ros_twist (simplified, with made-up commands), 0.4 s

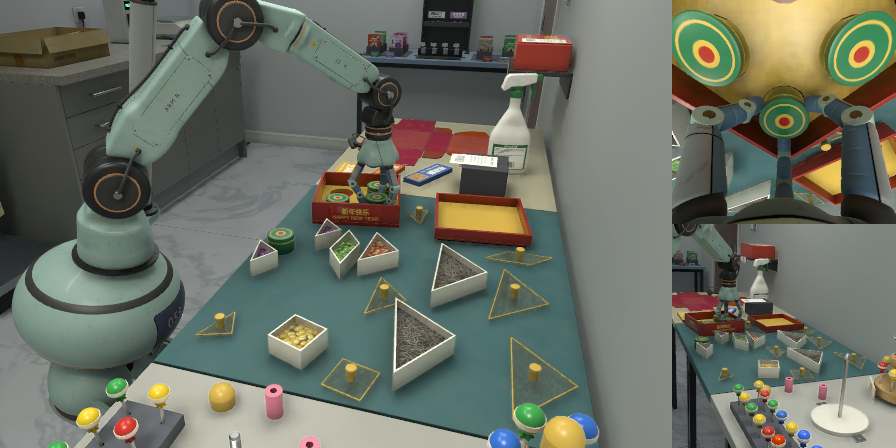R 456 253 49, 1 1 -100, 97 26 1, 52, tips 0 -33 146, 30 17 146, -29 17 146. Base. Camera 492 -881 537, -10 89 -44, 99 12 0

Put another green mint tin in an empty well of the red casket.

twist: {linear: {x: 0.000, y: 0.000, z: -0.015}, angular: {x: 0.00, y: 0.00, z: 0.00}}
gripper: {position: 0.038}
thumb: {thumb_x: 0.000, thumb_y: -0.021, thumb_z: 0.005}
index: {index_x: 0.021, index_y: 0.014, index_z: 0.007}
middle: {middle_x: -0.021, middle_y: 0.014, middle_z: 0.007}
cmd_vel: {linear: {x: 0.000, y: 0.000}, angular: {z: 0.000}}
